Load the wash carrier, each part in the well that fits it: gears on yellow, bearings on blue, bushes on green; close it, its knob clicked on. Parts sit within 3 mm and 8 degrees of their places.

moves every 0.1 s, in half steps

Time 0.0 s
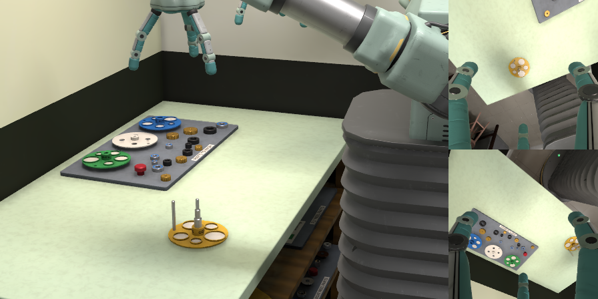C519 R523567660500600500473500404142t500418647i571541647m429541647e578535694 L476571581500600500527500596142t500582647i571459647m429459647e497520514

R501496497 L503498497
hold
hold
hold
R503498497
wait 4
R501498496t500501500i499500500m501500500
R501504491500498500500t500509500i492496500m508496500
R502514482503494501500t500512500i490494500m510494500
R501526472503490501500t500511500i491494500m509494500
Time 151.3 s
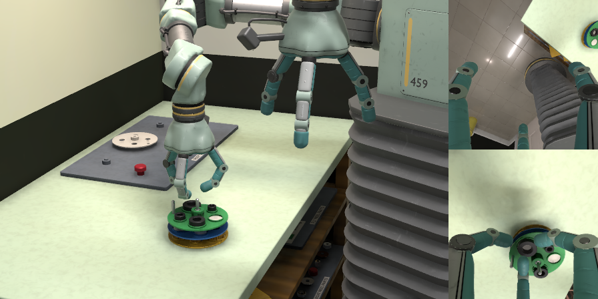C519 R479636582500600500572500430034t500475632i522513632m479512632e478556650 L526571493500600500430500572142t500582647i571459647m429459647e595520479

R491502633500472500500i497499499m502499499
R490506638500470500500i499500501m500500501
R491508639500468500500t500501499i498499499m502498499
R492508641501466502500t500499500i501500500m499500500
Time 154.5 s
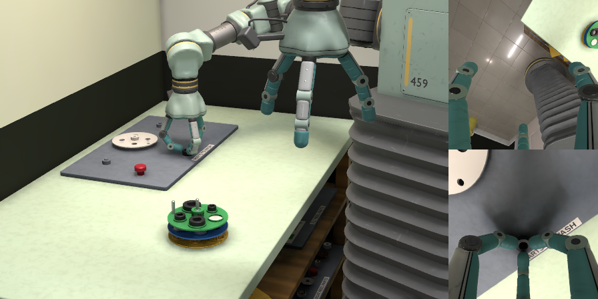C519 R472647669500600500600500491019t500483633i515509633m485509633e530572707 L526571494500600500430500572142t500582647i571459647m429459647e594521479

R504498499
R504488494t500504498i495497497m505497497
R505478485500498500500i494497497m506497497
R510470458500490500500t500505497i494497496m507497496e482496492
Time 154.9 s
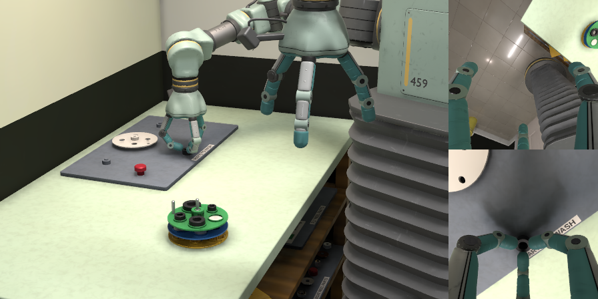C519 R473646667500600500600500492019t500482633i515509632m485508633e529571707 L526571494500600500430500572142t500582647i571459647m429459647e594521479

R516468428500480500500t500506497i493496496m507496496e467494484
R523470394500468500500e445490473
R528474373500458500500e429488462
R530476361500452500500e417486454
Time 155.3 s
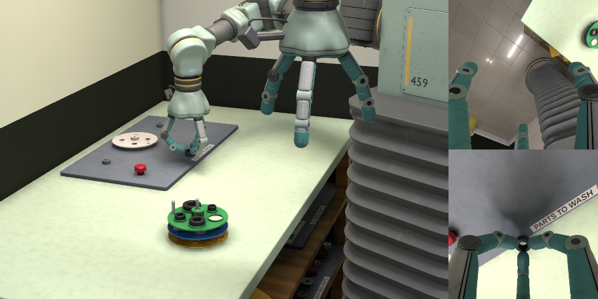C519 R475642654500600500600500505018t500483633i515509633m485508633e523570704 L526571494500600500430500572142t500582647i571459647m429459647e594521479

R530478361500450500500
R531478363500448500500
R532478367500448500500
R531480368500448500500
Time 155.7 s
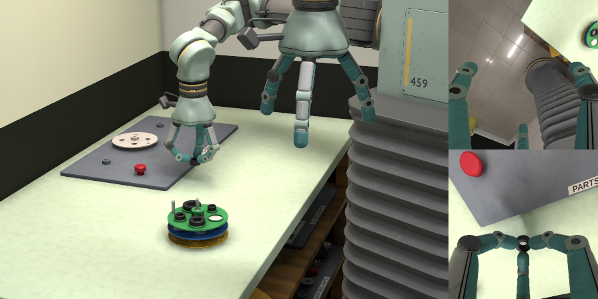C519 R479639630500600501593500536018t500483633i515509633m485508633e509567695 L526571494500600500430500572142t500582647i571459647m429459647e594521479

R531480369500448500500
R529480370498448501500
R529480370498448501500
R529480368497450499500e416468375
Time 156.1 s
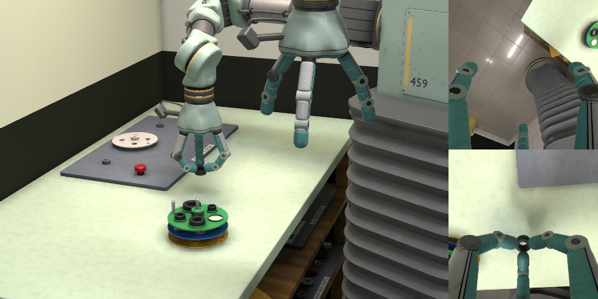C519 R483637610500600500580500561018t500483633i515509633m485508633e494563680 L526571494500600500430500572142t500582647i571459647m429459647e594521479

R531478368499450498500e420464363
R529478364500448500500
R531478363500448500500
R530478359500450500500
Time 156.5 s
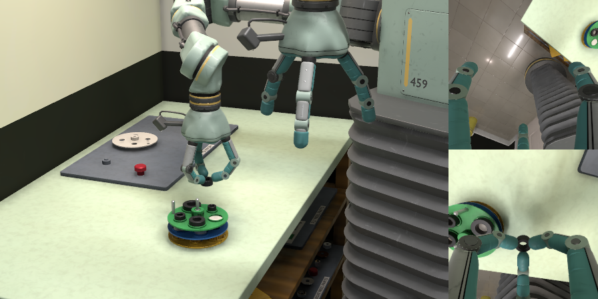C519 R486634591500600501563500578018t500483633i515509633m485508633e481557658 L526572494500600500430500572142t500582647i571459647m429459647e595521479

R532480361498452501500
R530492372498458501500
R528502390498466501500
R521514422
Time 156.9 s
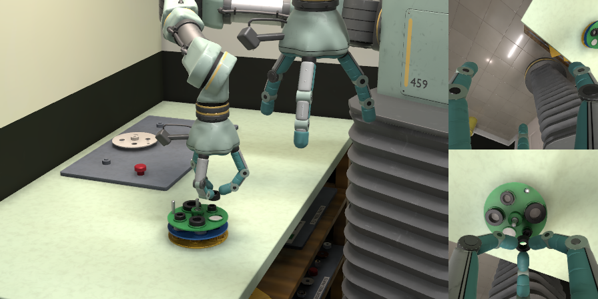C519 R491633569500600500541500591018t500483633i515509633m485508633e475554636 L526571493500600500430500572142t500582647i571459647m429459647e595520479

R513518453
R506514476
R504508492
hold
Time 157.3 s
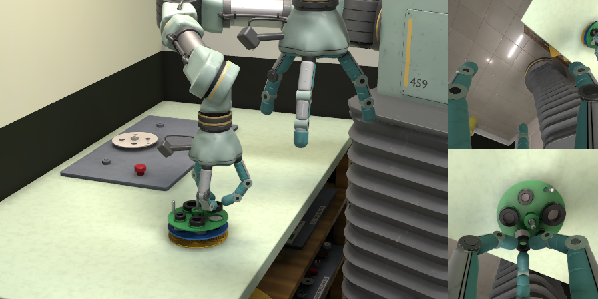C519 R491635564500600500538500592018t500483633i515509633m485508633e475556629 L526571494500600500430500572142t500582647i571459647m429459647e594520479

hold
hold
R502502499
R501508497
R499512496
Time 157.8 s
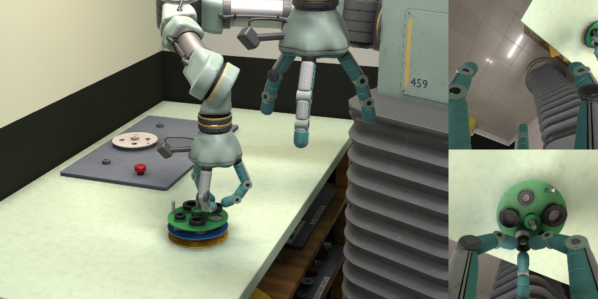C519 R491636564500600500538500592018t500483633i515509633m485508633e475556629 L526571494500600500430500572142t500582647i571459647m429459647e595520479

R499514496500498500500
R501512497
R502510499t500504497i495497497m505496496
R502506499500500500500t500501499i498499499m502499499
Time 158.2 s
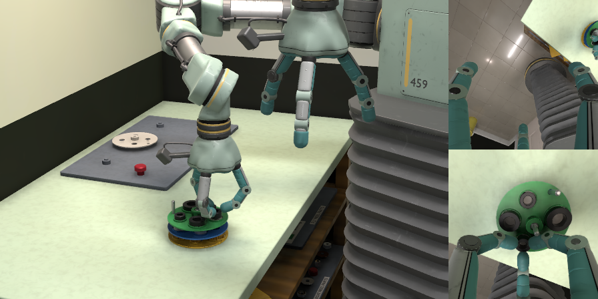C519 R491639564500600500538500593018t500483633i515509633m485508633e474558628 L526571494500600500430500572142t500582647i571459647m429459647e595520479

R503504501t500499500i501500500m499500500
Rt500498500i502501500m498501500
R503498501t500496500i504502500m497502500
R503486501i503502500m497502500
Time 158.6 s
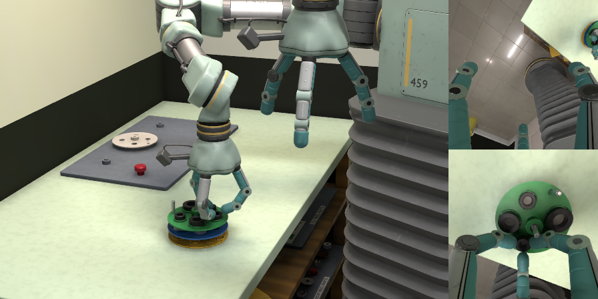C519 R491639564500600500538500593023t500480633i517510633m483509633e474558628 L526571494500600500430500572142t500582647i571459647m429459647e595520479

R500472506t500498500
R492454524
R482442549
R466450583t500501500e513468595
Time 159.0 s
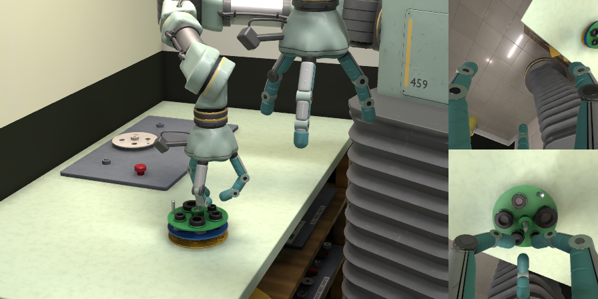C519 R490634566500600500538500593026t500479633i518511633m482510633e475555633 L526571493500600500430500572142t500582647i571459647m429459647e595520479

R456464612e522482620
R449484629
R445498637
R444506638
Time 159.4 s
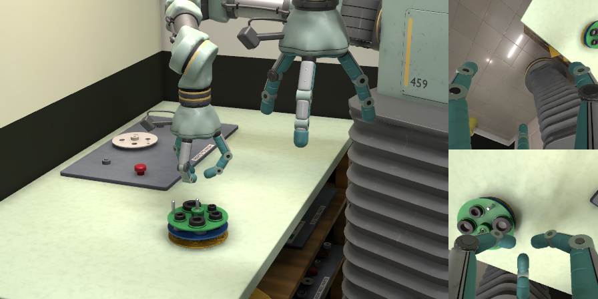C519 R481630588500600499538500593026t500480633i518511633m482510633e480554653 L526571494500600500430500572142t500582647i571459647m429459647e594520479

R444508638
R444510638
R444510638
R444510639
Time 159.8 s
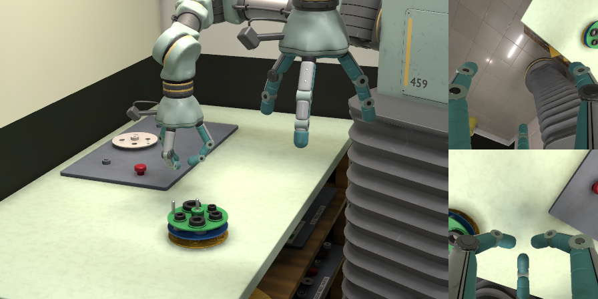C519 R472632609500600499538500592026t500480633i518511633m482510633e489559674 L526571494500600500430500572142t500582647i571459647m429459647e595521479

R442510640
R444510639
R444510639
R444510639
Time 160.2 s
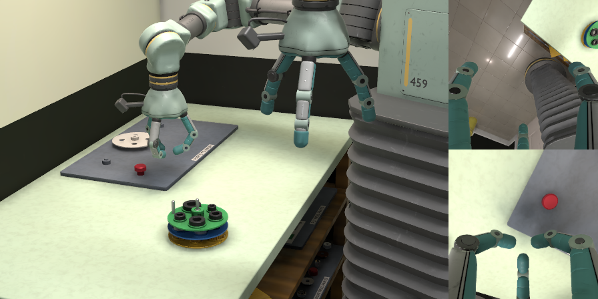C519 R464634628500600499538501592026t500480633i518511633m482510633e501565688 L526571494500600500430500572142t500582647i571459647m429459647e595521479

R442508640e551524545
R442510640e543520537
R442510638e533520526
R444510638
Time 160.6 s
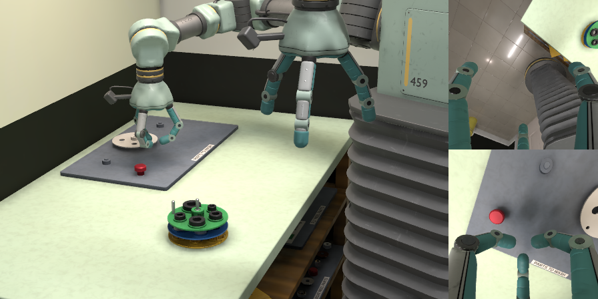C519 R453636653500600499538500592026t500480633i518511633m482510633e509568695 L526571494500600500430500572142t500582647i571459647m429459647e595521479

R444508638
R444508639
R445508637
R450508625e490498491
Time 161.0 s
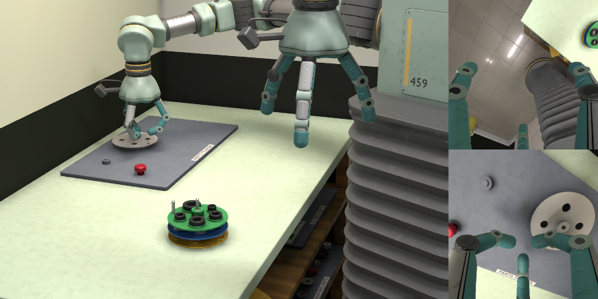C519 R445638674500600499538500592026t500480633i518511633m482510633e511569697 L526571494500600500430500572142t500582647i571459647m429459647e595521479

R456506607e482498485
R467502580
R478500557
R491498533
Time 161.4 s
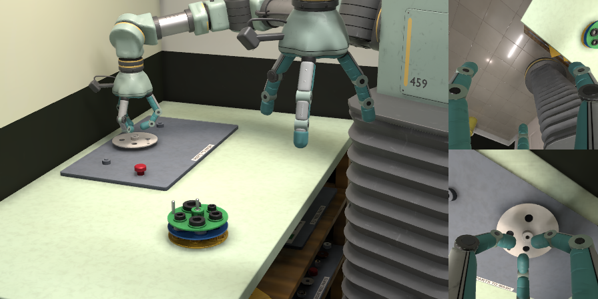C519 R439640687500600499538500592026t500480633i518511633m482510633e509569695 L526571494500600500430500572142t500582647i571459647m429459647e595521479

hold
hold
R503496501
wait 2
R502504499
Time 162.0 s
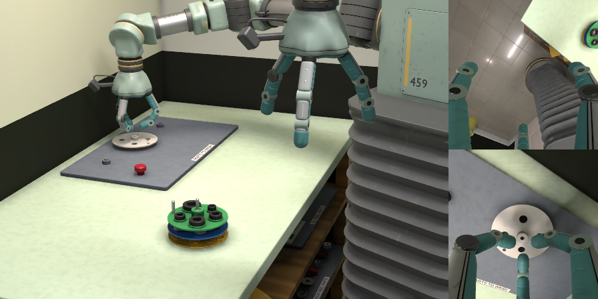C519 R439640689500600500538500593026t500480633i518511633m482510633e509568695 L526571494500600500430500572142t500582647i571459647m429459647e595521479

R503512497
R503522497
R503526497
R504524499
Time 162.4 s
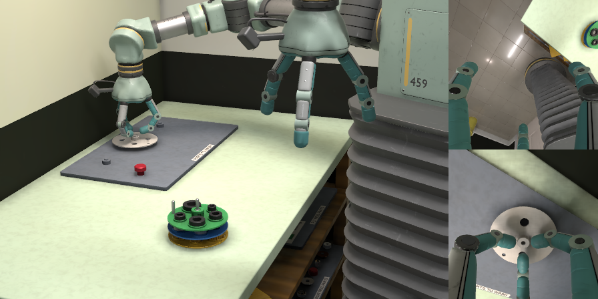C519 R439643688500600500538500593026t500480633i518511633m482510633e508568694 L526571494500600500430500572142t500582647i571459647m429459647e595521479

R504520501t500504500i496498500m504498500
R504514501t500505500m505497500
R504508501i496497500
Rt500504500i496497500m505497500
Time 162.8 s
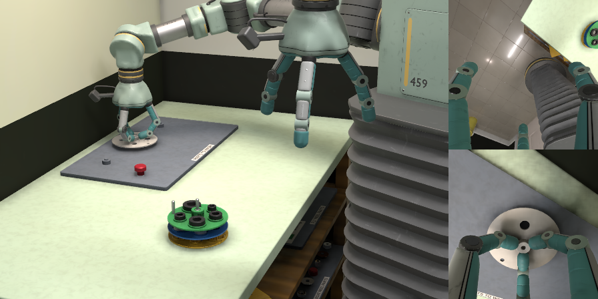C519 R439646688500600500538500592017t500484633i515509633m486508633e507569694 L526571494500600500430500572142t500582647i571459647m429459647e595521479

Rt500500499i499499499m502499499
Rt500502498i496498497m504497497
R502498499t500504496i493496494m507496494
R504486499t500505497i492496495m508495495
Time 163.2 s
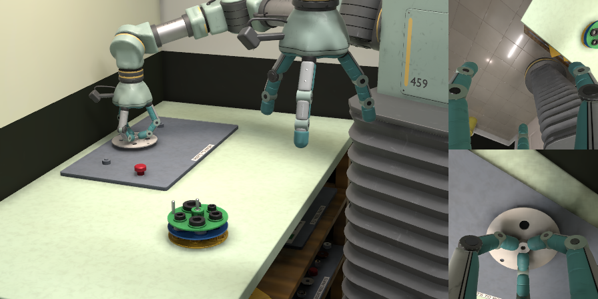C519 R439646688500600500538500592015t500484632i514508631m487508632e507569694 L526571494500600500430500572142t500582647i571459647m429459647e595521479

R506474494
R512458474500506500500t500504498i495498497m506496496
R521448452500514500500t500503499i496498498m505497497
R529450432500526500500e514506510
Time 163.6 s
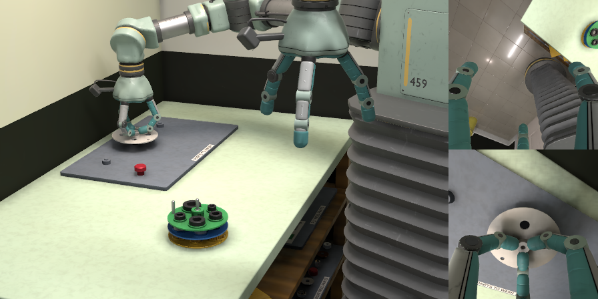C519 R440642685500600500540500592015t500484632i514508632m487507632e509568695 L526571494500600500430500572142t500582647i571459647m429459647e595521479

R533460422500538500500t500503498
R534472417500546500500t500502498i497499498m504498497
R535480415500550500500
R533484416500552500500
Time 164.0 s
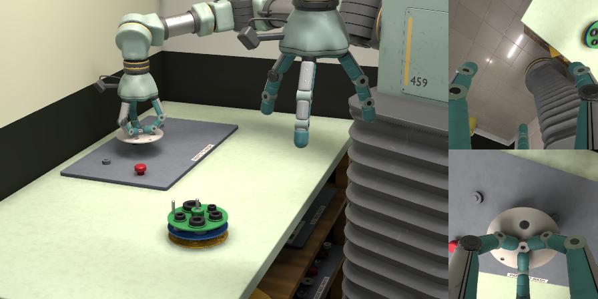C519 R445637671500600500562500579015t500484632i514508632m487507632e511569696 L526571494500600500430500572142t500582647i571459647m429459647e595520479

R534486417500552500500
R533488420500554500500
R533488422500552500500
R532488424500554500500e484502486
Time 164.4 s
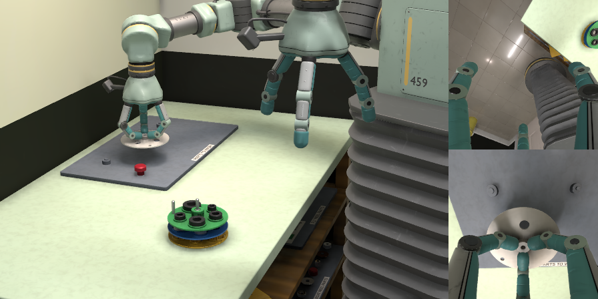C519 R449635658500600501581500558015t500484632i514508632m487507632e510569696 L526571494500600500430500572142t500582647i571459647m429459647e595520479

R532488424498552501500
R531488427498554501500
R531488427498552501500
R531488427500552500500
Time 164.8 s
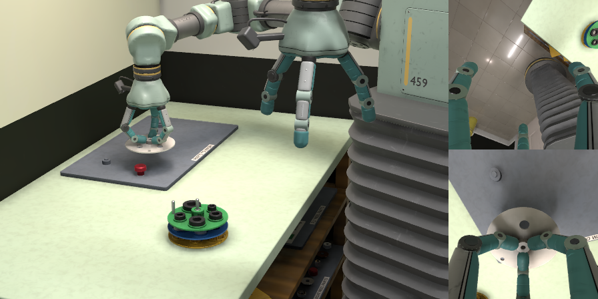C519 R453634648500600500593500536015t500484632i514508632m487507632e507569694 L526571494500600500430500572142t500582647i571459647m429459647e595520479

R531490427500552500500
R530490430499552498500t500502499m503497498
R530488430497554499500
R530488430497554499500
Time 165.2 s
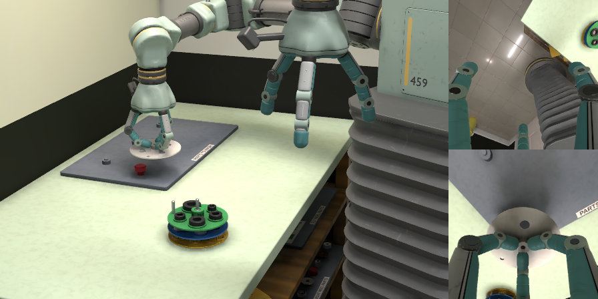C519 R458633636500600500600500505016t500484632i514508632m486507632e503567690 L526571494500600500430500572142t500582647i571459647m429459647e595520479

R530488430500554500500
R530490430500552500500
R530490431500552500500
R530490431500552500500
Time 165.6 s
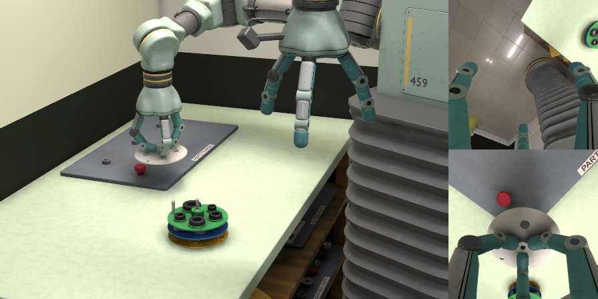C519 R461632626500600500598500481016t500484632i514508632m486507632e498563685 L526571494500600500430500572142t500582647i571459647m429459647e595520479

R530488430500552500500
R530488430500554500500
R530488430498554501500
R530490430498554501500
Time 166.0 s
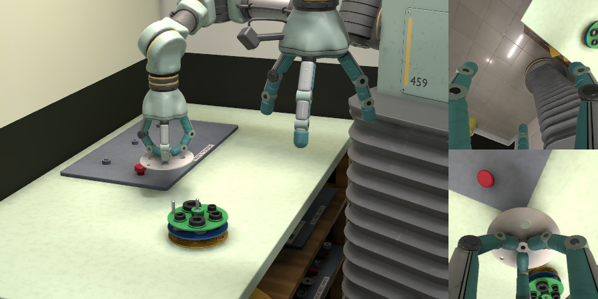C519 R466631613500600500587500450016t500484632i514508632m486507632e493560679 L526571494500600500430500572142t500582647i571459647m429459647e595520479

R532490429498552501500
R531490427500552500500
R531488427500552500500
R530488425500552500500
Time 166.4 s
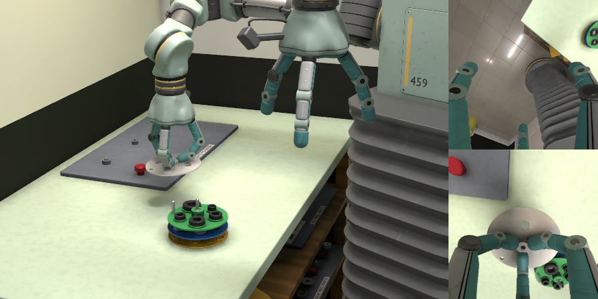C519 R470630602500600500570500428016t500484632i514508632m486507632e487557670 L526571494500600500430500572142t500582647i571459647m429459647e595520479

R530488425500552500500
R532490424500552500500i498498499
R532490424498554501500
R533490422498554501500
